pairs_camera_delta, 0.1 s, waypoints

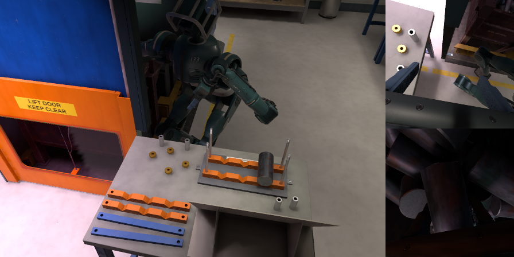R -633 -160 2026, 31 35 88, -95 15 27, 62. L 2 -132 1369, -51 56 65, 21 -66 72, 110. Base. Camera 1725, -1 -74 -67

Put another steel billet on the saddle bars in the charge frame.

R: position x=-4 y=-10 z=-15 rotation rx=+0.7 ry=-0.4 rz=-0.5 grip=-10 | L: position x=+1 y=-1 z=-1 rotation rx=+0.0 ry=-0.1 rz=+0.1 | base forward=+0 left=+0 turn_left=+0.0
